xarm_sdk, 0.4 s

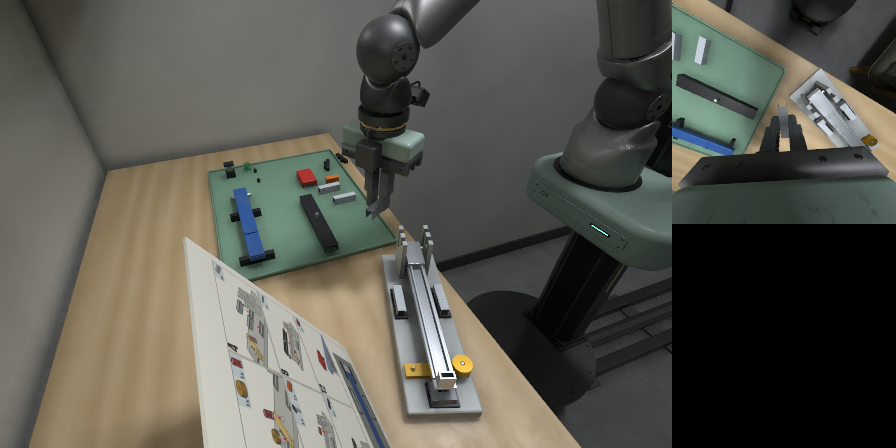R 574 17 135, 0 0 -100, -52 85 -1, 12. Camera 800 447 469, -26 -74 -62, -94 35 -2
arm.set_servo_cartesian([574.2, 17.1, 134.9, -179.7, 0.1, -148.5])
arm.set_gripper_position(92)

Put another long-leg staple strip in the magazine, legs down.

arm.set_servo_cartesian([586.8, 132.8, 135.3, -179.7, -0.1, -131.3])
arm.set_gripper_position(70)
